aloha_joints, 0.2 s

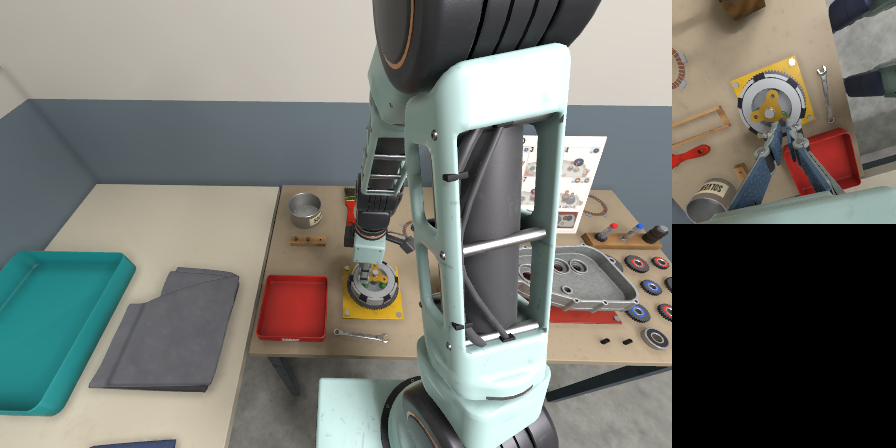R joints -26 24 -14 135 16 22 94, 358 76 121, 0 0 -100, -100 10 0, 9. Torso joints 402. Base. Camera -4 137 753, 63 1 -77, 2 -100 0
[-0.446, 0.420, -0.244, 2.353, 0.274, 0.391, 1.638, 0.07, 0.402, 0.000, 0.000, 0.000]

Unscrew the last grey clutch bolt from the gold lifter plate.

[-0.337, 0.407, -0.124, 2.364, 0.146, 0.378, 1.275, 0.05, 0.402, 0.000, 0.000, 0.000]
